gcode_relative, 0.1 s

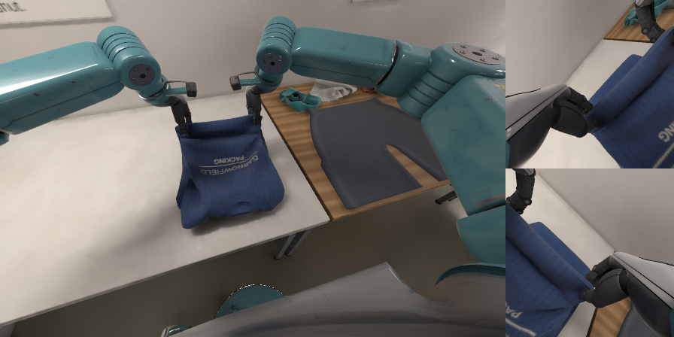R 591 -142 966, -13 0 -99, 99 1 -13, 3, tips 16 37 125, 23 56 125, 9 55 127. L 595 69 965, -14 2 -99, -98 12 14, 2, tips 19 -43 123, 24 -61 125, 5 -61 124. Base. Head -15 52. Camera 171 -20 1281, 59 -16 -79, -26 -97 0

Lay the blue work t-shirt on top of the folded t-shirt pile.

T1 G91 G1 X8.8 Y-0.1 Z-6.0 A0.2 B0.5 C0.0 S0.3
T2 G91 G1 X8.9 Y0.6 Z-6.1 A-0.1 B0.6 C0.4 S0.3
